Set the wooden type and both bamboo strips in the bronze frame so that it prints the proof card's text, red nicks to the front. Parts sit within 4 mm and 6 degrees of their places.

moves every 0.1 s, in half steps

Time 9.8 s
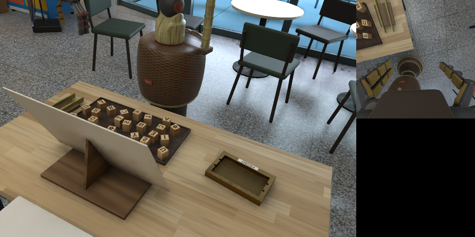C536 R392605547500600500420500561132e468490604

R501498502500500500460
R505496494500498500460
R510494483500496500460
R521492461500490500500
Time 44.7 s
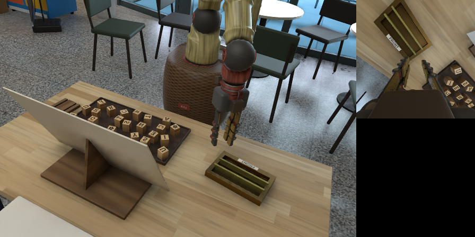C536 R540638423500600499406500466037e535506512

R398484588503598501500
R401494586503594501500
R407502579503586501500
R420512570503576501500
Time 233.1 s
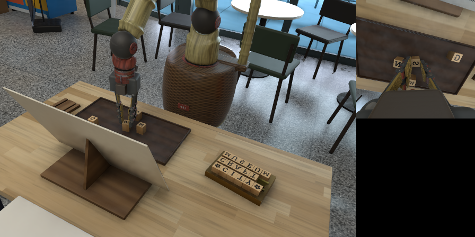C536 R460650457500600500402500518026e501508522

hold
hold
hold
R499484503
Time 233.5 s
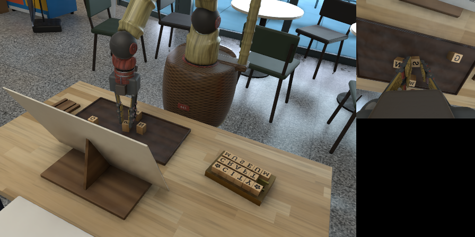C536 R460650456500600500402500518025e501508521

R499468503
R501448502
R506438501500498500500
R520444491500494500500
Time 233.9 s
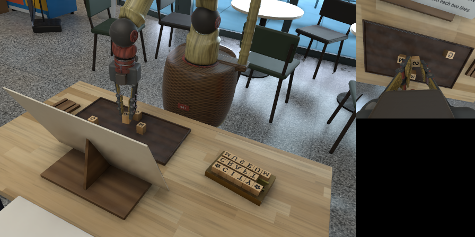C536 R461639456500600500401500517025e504504526

R541462479500488500500
R569474462500480500500
R593476448500472500500
R610480441500468500500
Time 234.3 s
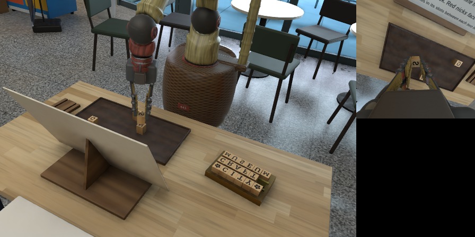C536 R477634446499600500400499500025e511502525

R615484437499466498500
R616488436501464497500
R616490436501464497500
R615492435498466497500
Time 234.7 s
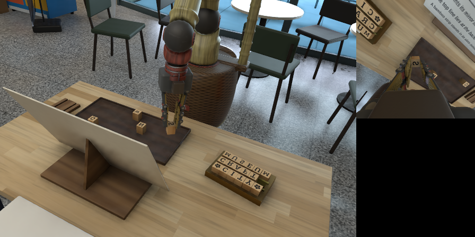C536 R503632432499600501403499474025e521503518

R616494436498466497500
R616496436498464497500
R615498435499464498500
R615502435499466498500
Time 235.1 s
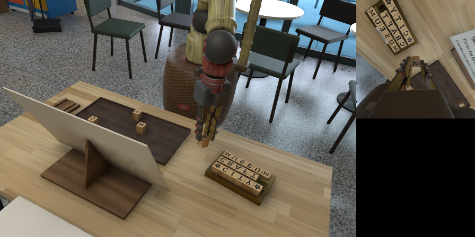C536 R525632419499600501412499453025e530507509

R617504433499464498500
R615506435498464497500
R612508437498466497500
R602510444498470497500
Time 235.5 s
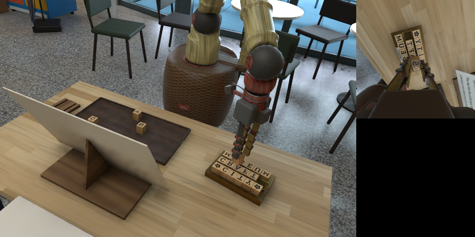C536 R554634403499600501429500430025e541515498

R589512453499474498500
R570514461499478498500
R553516471499484498500
R532514483497490499500
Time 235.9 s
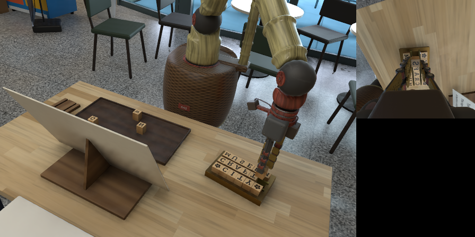C536 R568638395499600501440500420025e549524490

R517510493497494499500
R506502498
hold
hold
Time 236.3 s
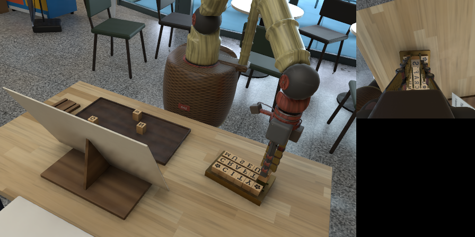C536 R570640394499600500442500419025e551526489

hold
hold
hold
R498496504
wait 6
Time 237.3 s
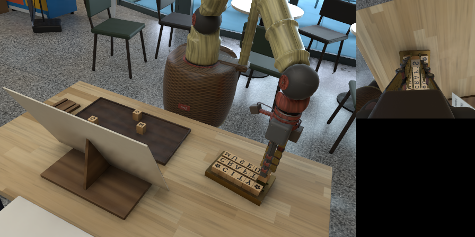C536 R569640394499600500442500419025e551526489

R498500504
R498504504
R498512504
R498516504
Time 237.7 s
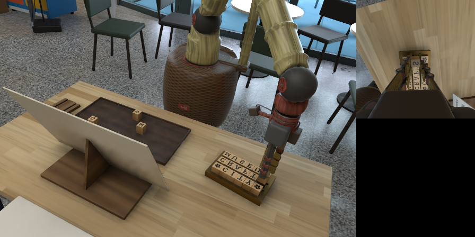C536 R569641394499600500442500419025e551526489

R498516504
R498512504499500498500
R498508504
R498504504
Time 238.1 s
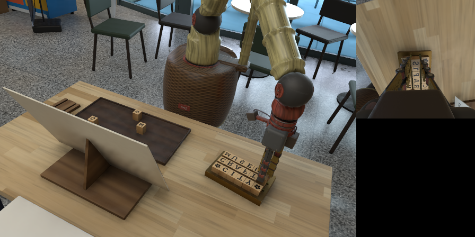C536 R569645394500600500442500419025e550528488

R499504503
R499506503
R499508503
R499508503
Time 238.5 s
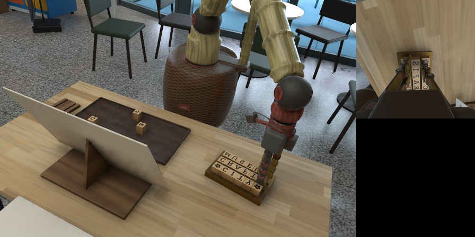C536 R569648394500600500442500419025e551529488

hold
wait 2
R498496504500500500510
R499496503500500500509
hold
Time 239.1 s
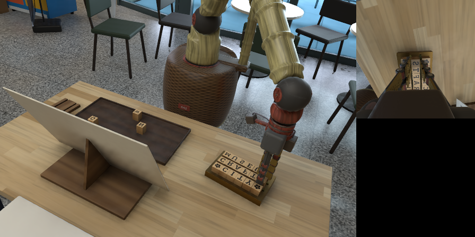C536 R569648395500600500442500419025e551529487

R499496503
hold
hold
hold
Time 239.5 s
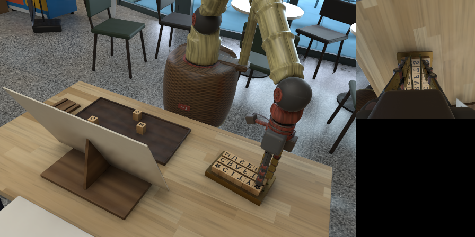C536 R569648395500600500442500419034e551529487

hold
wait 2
R499484503
R499470503500500500540
R498460504500500500540
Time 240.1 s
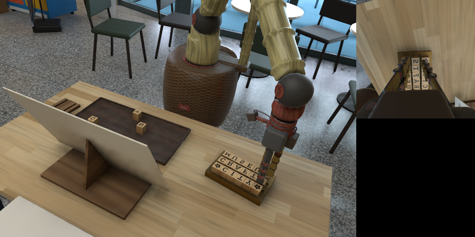C536 R569646394500600500442500419034e551528488

R495458506500500500540
R486456512500500500540
R476452522500500500540
R460438533500500500540
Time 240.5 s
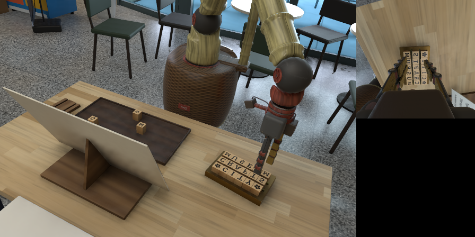C536 R565635397500600500442500419056e549522492

R448422541500500500540
R445418543500500500540
R450424540
R460436533
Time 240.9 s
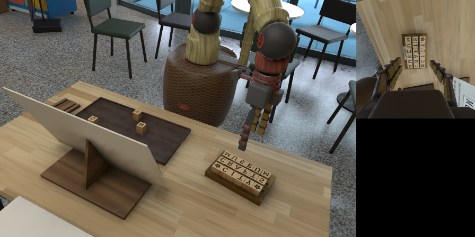C536 R555621405500600499442499419087e543510503

R469450526503500501500
R478466518
R485478513
R493488507
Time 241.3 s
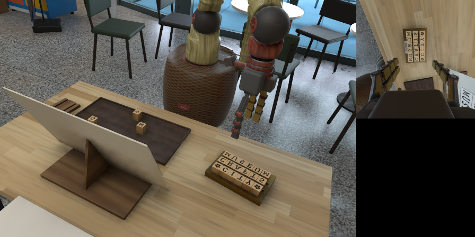C536 R550613409500600500442500419100e540506508

hold
R499496503
hold
hold
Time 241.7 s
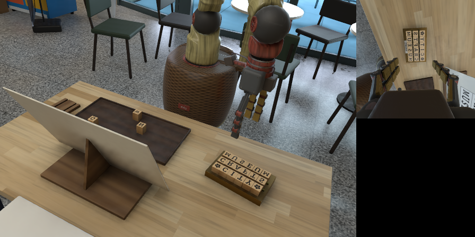C536 R550613409500600500442500419100e540506508

hold
hold
hold
hold
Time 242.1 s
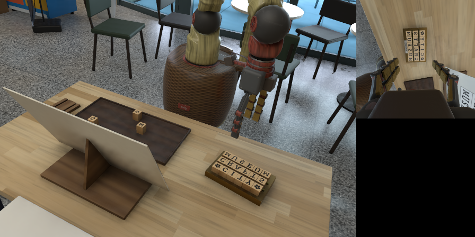C536 R550613409500600500442500419100e540506508

hold
hold
hold
hold
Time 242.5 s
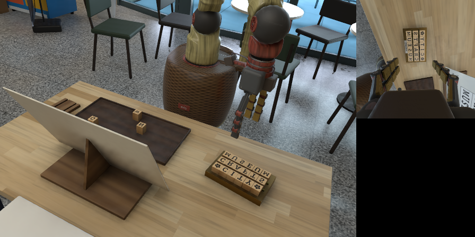C536 R550613409500600500442500419100e540506508

done
